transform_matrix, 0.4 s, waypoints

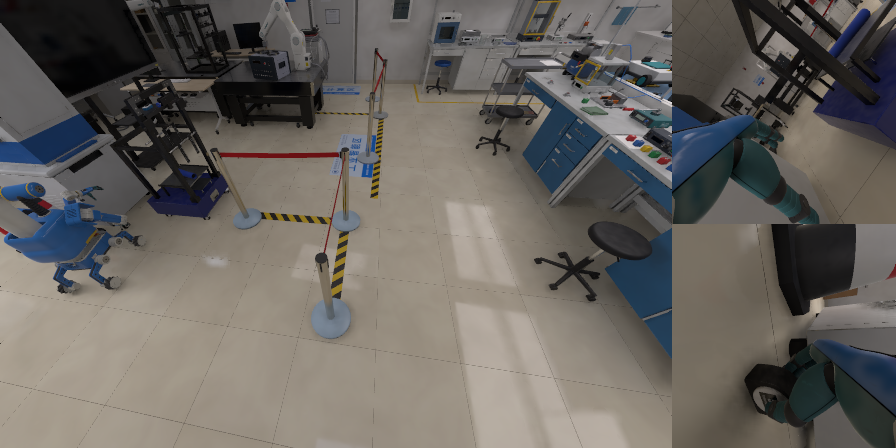R 537 116 39, 62 -3 -79, 5 100 0, 26, tips 15 24 124, 21 65 125, 4 65 125. L 499 1 524, 45 0 -89, -83 38 -42, 96, tips 15 12 123, 21 -106 124, 4 -106 125. Base. Camera -1382 -2273 1891, 66 -2 -75, -8 -100 -4
right matrix: -0.787 0.046 0.615 0.537 0.037 0.999 -0.027 0.116 -0.616 0.002 -0.788 0.039; gripper: 0.026; thumb: 0.015 0.024 0.124; index: 0.021 0.065 0.125; middle: 0.004 0.065 0.125
left matrix: -0.340 -0.825 0.451 0.499 -0.925 0.380 -0.002 0.001 -0.170 -0.418 -0.893 0.524; gripper: 0.096; thumb: 0.015 0.012 0.123; index: 0.021 -0.106 0.124; middle: 0.004 -0.106 0.125
base: 0.000 0.000 0.000

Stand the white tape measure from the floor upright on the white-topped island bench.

right matrix: -0.787 0.046 0.615 0.537 0.037 0.999 -0.027 0.116 -0.616 0.002 -0.788 0.054; gripper: 0.011; thumb: 0.018 0.054 0.114; index: 0.020 0.044 0.118; middle: 0.005 0.053 0.121
left matrix: -0.340 -0.825 0.451 0.499 -0.925 0.380 -0.001 0.001 -0.171 -0.417 -0.893 0.524
